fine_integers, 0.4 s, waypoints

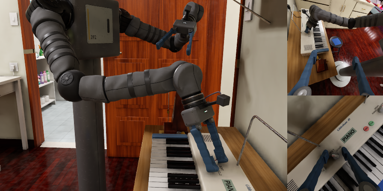R 713 -263 90, 43 -8 -90, -17 -98 0, 47. L 425 87 378, -7 -76 -65, -99 -5 16, 124. Camera 840 -876 418, -49 84 -23, 86 50 0
71256,-26264,8989,30077,-2610,7005,4658,42537,8713,37761,17714,-15717,6440,12400

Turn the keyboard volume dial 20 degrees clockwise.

70561,-26080,10210,30075,-2618,7006,4706,42539,8712,37762,17714,-15717,6440,12400
